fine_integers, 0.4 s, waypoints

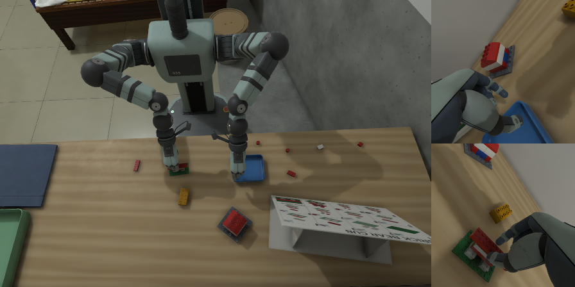R 538 -29 52, 4 1 -100, 99 9 4, 7, tips 12 26 105, 13 54 106, 5 37 56, -9 35 50. L 580 196 63, 6 0 -100, -100 -1 -6, 21, tips 12 -16 104, 13 -63 105, 6 -36 62, -8 -34 55. Base. Camera 911 158 1037, -42 -3 -91, 2 100 -4
53781,-2905,5166,21013,23054,550,679,1231,2613,10503,1289,5431,10584,546,3673,5622,-866,3499,4977,57957,19564,6301,-22049,21825,-616,2068,1248,-1625,10430,1305,-6273,10502,554,-3632,6189,-812,-3389,5501,0,0,0

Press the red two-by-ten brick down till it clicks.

56429,-2739,5738,21800,23828,137,2131,1228,1569,10502,1292,6317,10580,546,3672,6037,-865,3388,5393,57971,19551,6304,-22045,21821,-614,2123,1247,-1622,10426,1306,-6342,10502,555,-3634,6200,-810,-3389,5512,15,-12,0
